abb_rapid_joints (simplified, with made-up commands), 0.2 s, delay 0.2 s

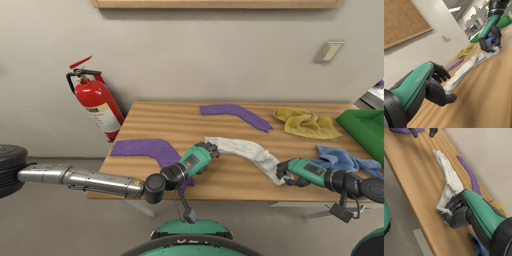R joints -40 27 36 134 67 -66 -38, 295 -341 833, 6 2 -100, 86 51 6, 1, tips 16 42 121, 20 58 123, 4 59 123, -13 59 122, -28 60 110. L joints 66 45 -108 132 -33 -45 93, 343 -69 884, 39 -46 -79, -53 59 -61, 44, tips 15 -17 125, 21 -76 125, 4 -76 125, -13 -76 121, -28 -79 109. Torso joints 265. Base. Head 0 43. Camera 126 0 1316, 66 0 -75, 0 -100 0
T_ROB_R: MoveAbsJ [-39.6,27.3,36.3,133.9,66.7,-65.6,-38.0], v10, fine, tool0;
T_ROB_R: g_MoveTo 0.9;
T_ROB_R: Set_thumb [16.0,42.3,121.1];
T_ROB_R: Set_index [20.3,57.7,123.3];
T_ROB_R: Set_middle [3.8,58.7,123.3];
T_ROB_R: Set_ring [-12.5,58.5,121.8];
T_ROB_R: Set_little [-27.7,60.4,109.5];
T_ROB_L: MoveAbsJ [65.9,45.4,-108.0,132.4,-33.1,-45.2,92.6], v10, fine, tool0;
T_ROB_L: g_MoveTo 44.0;
T_ROB_L: Set_thumb [14.8,-16.9,124.7];
T_ROB_L: Set_index [20.5,-75.9,125.1];
T_ROB_L: Set_middle [4.0,-75.9,125.0];
T_ROB_L: Set_ring [-12.5,-76.5,121.5];
T_ROB_L: Set_little [-27.8,-78.5,109.2];
Set_torso [265.3];
Set_base [0.0,0.0,0.0];
Set_head [-0.1,43.0];

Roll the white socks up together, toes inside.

T_ROB_R: MoveAbsJ [-38.8,27.8,35.3,133.4,66.0,-65.5,-37.3], v20, fine, tool0;
T_ROB_R: g_MoveTo 0.0;
T_ROB_R: Set_thumb [19.1,66.2,108.4];
T_ROB_R: Set_index [20.5,43.3,118.0];
T_ROB_R: Set_middle [4.4,50.7,120.8];
T_ROB_R: Set_ring [-12.6,55.8,121.8];
T_ROB_R: Set_little [-27.8,57.3,109.5];
T_ROB_L: MoveAbsJ [66.0,45.3,-108.0,132.3,-33.0,-45.2,92.6], v10, fine, tool0;
T_ROB_L: g_MoveTo 43.9;
T_ROB_L: Set_thumb [14.9,-17.0,124.8];
T_ROB_L: Set_middle [4.5,-76.4,125.7];
T_ROB_L: Set_little [-27.7,-78.3,109.1];
Set_base [0.2,0.1,0.0];
